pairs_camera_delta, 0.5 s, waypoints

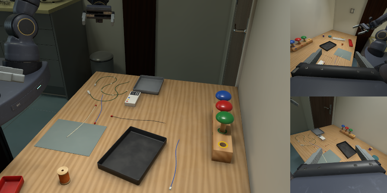R -352 -60 704, 87 12 48, 45 21 -87, 110. L -203 -322 1094, 9 70 -71, -99 0 -12, 110. Base. Camera 615, 0 -85 -52

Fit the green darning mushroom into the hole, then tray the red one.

R: position x=+4 y=+3 z=-1 rotation rx=+0.1 ry=-0.1 rz=+0.1 | L: position x=+4 y=+3 z=-1 rotation rx=+0.1 ry=-0.1 rz=+0.1 | base forward=+75 left=-2 turn_left=+11.0
